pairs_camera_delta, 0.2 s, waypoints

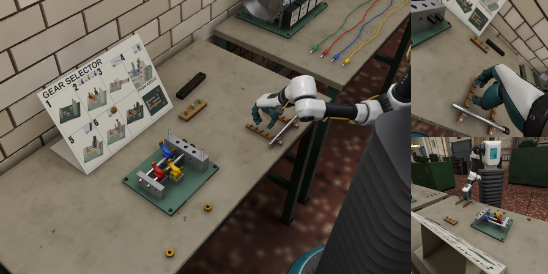R 200 -49 1485, -1 69 72, -78 -45 42, 26, tips 15 26 124, 24 67 125, 6 67 125, -10 40 66, -21 39 59. Base. Camera 1954, 1 -69 -72

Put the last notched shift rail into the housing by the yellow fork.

position x=+50 y=-12 z=+15 rotation rx=-0.1 ry=+0.2 rz=-0.2 thumb thumb_x=+0 thumb_y=+0 thumb_z=+0 index index_x=+0 index_y=+0 index_z=+0 middle middle_x=+0 middle_y=+0 middle_z=+0 ring ring_x=+0 ring_y=+0 ring_z=+0 little little_x=+1 little_y=+0 little_z=+0 | base forward=+0 left=+0 turn_left=+0.0
